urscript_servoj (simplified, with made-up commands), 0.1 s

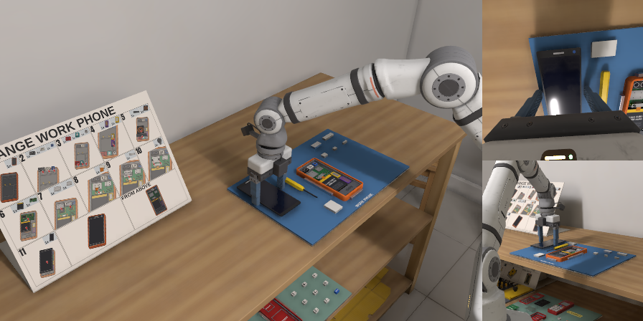R joints -9 40 79 0 61 27, 682 103 28, 0 0 -100, -30 -95 0, 83. Torso joints 347. Camera 306 948 775, 39 -72 -58, -88 -47 0
servoj([-0.1644, 0.7054, 1.3706, 0.0001, 1.0643, 0.4702])
rq_move(63)
set_torso([0.347])

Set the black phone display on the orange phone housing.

rq_move(88)
